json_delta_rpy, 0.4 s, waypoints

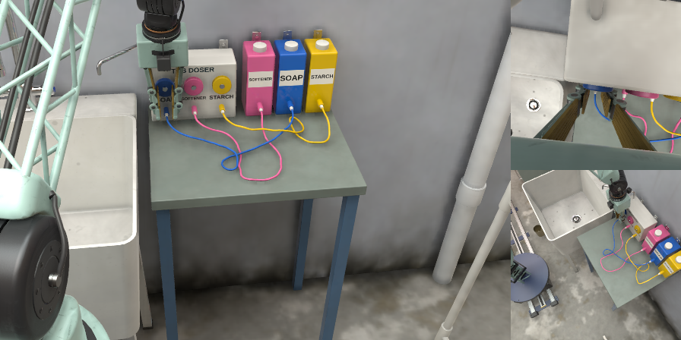R 646 661 58, 7 13 -99, 87 -49 0, 30. Base. Camera -36 -528 926, 51 60 -62, 78 -62 4

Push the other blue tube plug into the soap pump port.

{"arm": {"position": {"x": -21.2, "y": -37.6, "z": 73.1}, "rotation": {"roll": -0.2, "pitch": 0.1, "yaw": 0.0}}}
